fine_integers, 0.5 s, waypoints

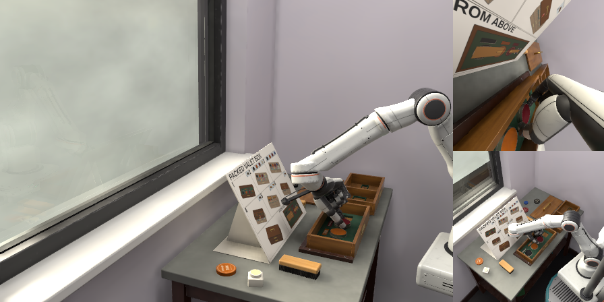R 464 116 37, -52 -30 -80, 46 -89 3, 29, tips 21 33 176, 22 102 178, 9 64 89, -14 60 79, -31 60 72. Base. Camera -90 1534 703, 58 -77 -27, -80 -60 1
46435,11590,3743,27428,6526,-9048,2932,2131,3263,17632,2183,10221,17810,932,6431,8932,-1417,5994,7949,-3123,5970,7207,0,0,0

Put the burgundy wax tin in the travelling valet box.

46451,11601,3655,27476,6564,-9024,1416,2202,4130,17486,2280,9268,17638,934,6439,8933,-1425,6060,7931,-3015,5875,7246,1,-31,-1
